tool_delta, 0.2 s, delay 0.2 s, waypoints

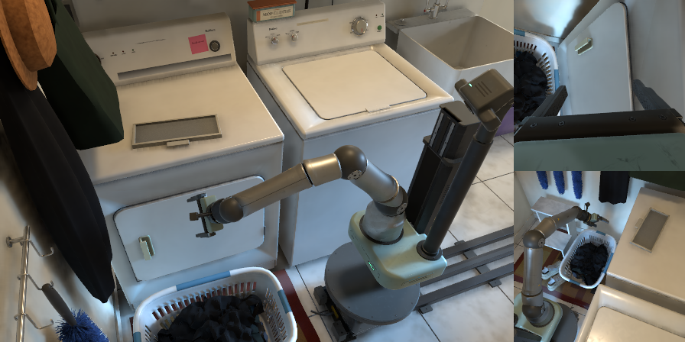R -210 1059 888, -61 67 42, -25 -67 70, 110. Base. Camera 1851, 0 69 72, 100 0 0

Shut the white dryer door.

done
